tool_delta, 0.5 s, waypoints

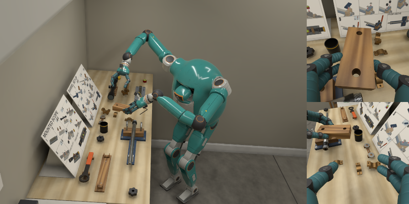R -169 985 1905, -18 58 -80, -98 1 22, 72, tips 0 -45 145, 12 44 146, -12 44 146. L -91 1040 1692, -78 59 21, 27 0 96, 50, tips 0 32 145, 12 -34 147, -12 -35 146. Base. Camera 1186, 4 50 86, 100 -7 0

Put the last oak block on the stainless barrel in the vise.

R500501499500500500501t500500500i500500500m500500500 L501501500500500500485t500476493i500524494m500515498 B466442641
